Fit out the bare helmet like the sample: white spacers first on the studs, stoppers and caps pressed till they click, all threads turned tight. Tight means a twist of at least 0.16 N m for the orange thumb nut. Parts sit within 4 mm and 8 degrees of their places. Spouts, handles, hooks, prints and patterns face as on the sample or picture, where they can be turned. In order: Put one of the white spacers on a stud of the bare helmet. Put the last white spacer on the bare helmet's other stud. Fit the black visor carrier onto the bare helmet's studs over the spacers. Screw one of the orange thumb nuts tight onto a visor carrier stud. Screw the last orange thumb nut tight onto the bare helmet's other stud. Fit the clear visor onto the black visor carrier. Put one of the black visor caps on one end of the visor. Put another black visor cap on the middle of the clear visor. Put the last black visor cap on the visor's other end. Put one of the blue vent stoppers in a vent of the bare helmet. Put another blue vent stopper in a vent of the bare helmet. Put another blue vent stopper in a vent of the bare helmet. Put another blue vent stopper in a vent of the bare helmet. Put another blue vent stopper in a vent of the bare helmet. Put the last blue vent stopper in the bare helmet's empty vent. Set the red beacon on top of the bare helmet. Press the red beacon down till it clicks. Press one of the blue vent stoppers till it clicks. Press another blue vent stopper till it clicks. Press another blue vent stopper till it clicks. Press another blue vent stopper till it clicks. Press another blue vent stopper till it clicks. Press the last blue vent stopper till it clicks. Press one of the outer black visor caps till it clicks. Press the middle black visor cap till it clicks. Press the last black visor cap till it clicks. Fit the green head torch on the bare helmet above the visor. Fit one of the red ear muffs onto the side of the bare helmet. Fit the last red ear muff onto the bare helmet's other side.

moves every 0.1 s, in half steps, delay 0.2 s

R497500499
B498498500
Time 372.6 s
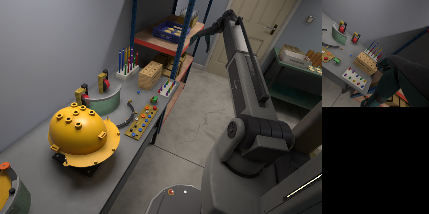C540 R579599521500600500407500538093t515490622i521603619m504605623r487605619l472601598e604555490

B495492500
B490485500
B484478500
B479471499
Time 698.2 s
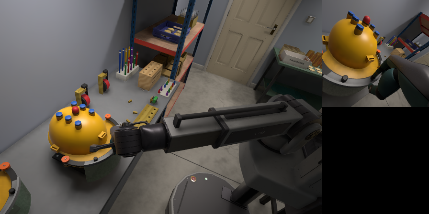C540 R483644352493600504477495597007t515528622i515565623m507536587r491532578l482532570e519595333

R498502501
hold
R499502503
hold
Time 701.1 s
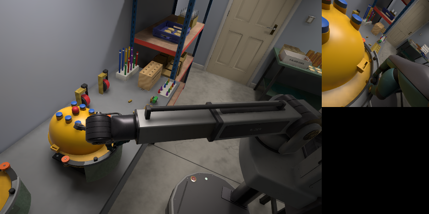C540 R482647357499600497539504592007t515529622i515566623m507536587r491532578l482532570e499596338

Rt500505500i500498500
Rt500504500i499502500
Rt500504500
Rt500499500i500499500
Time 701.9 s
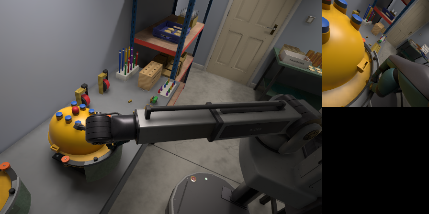C540 R482647357499600497539504592000t515533622i516560622m507536587r491532578l482532570e499596338

Rt500501499i499508501
Rt500506498i499503500m500500499r500499499
Rt501512497i501493499m500499496r500499496l501500497
Rt501514496i502488498m500498496l502499496
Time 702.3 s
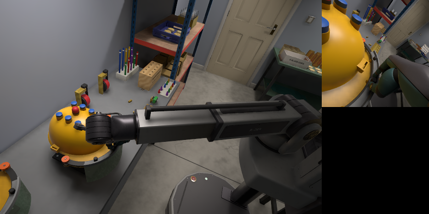C540 R482647357499600497539504592001t515534622i515565623m507536587r491532578l482532570e499596338

R501500502m500498496r500499496
Rt501513496i501491498m500498496r500499496l502499496
Rm500498496r500499496l501499496
R499500503i501492498m500499496r500499496l501499496
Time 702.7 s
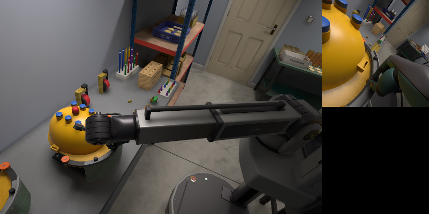C540 R482647357499600497539504592000t515537622i516560622m507534582r492530574l483531566e499596338

Rm500499496r500499496l501499496
Rm500499496r500499496
Rm500499496r500499496l500500498
Rm500499496r500499496
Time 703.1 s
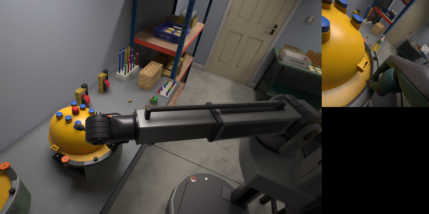C540 R482647357499600497539504592000t515537622i516560622m507532577r492529570l484530560e499596338

hold
R499498503m500500497r500500496l501501499
hold
hold
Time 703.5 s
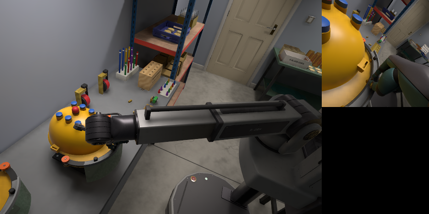C540 R482647357499600497539504592000t515537622i516560622m507532573r492528567l483530558e499596338

Rt501514495m500501498r500500497l500501499
hold
R501498502
hold
hold
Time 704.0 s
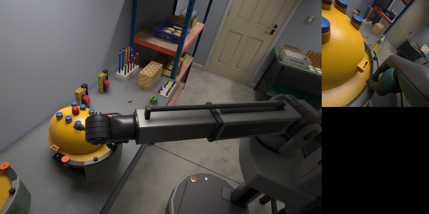C540 R482647357499600497539504592000t515537622i516560622m507533570r492528564l483531556e499595338

R499500503
hold
hold
hold
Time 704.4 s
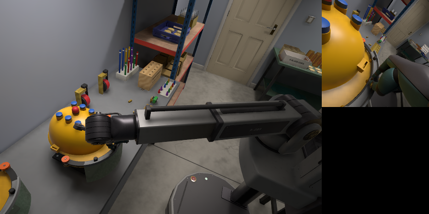C540 R482647357499600497539504592000t515537622i516560622m507533570r492528564l483531556e499595338

hold
R499498503
R499486503
R499472503
R499464503
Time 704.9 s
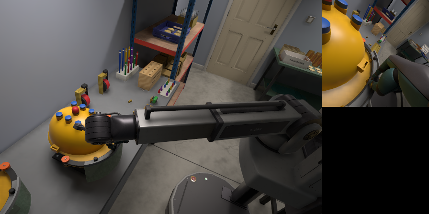C540 R482647357499600497539504592000t515537622i516560622m507533570r492528564l483531556e499594338

R501462502t503513495i501492498
R499464503
R499470503
R499484503
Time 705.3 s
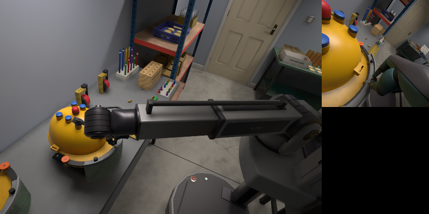C540 R482639357499600497539504592000t515538622i516560622m507533570r492528564l483531556e499587338

hold
hold
R499508503
R499518503
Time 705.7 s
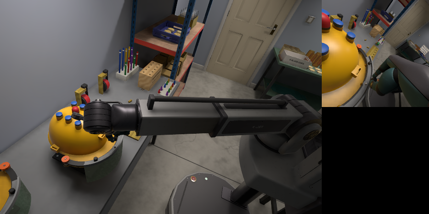C540 R482636357499600497539504592000t516538622i516560622m507533570r492528564l483531556e499586338

R501526502
R501530502
R499526503
R499518503
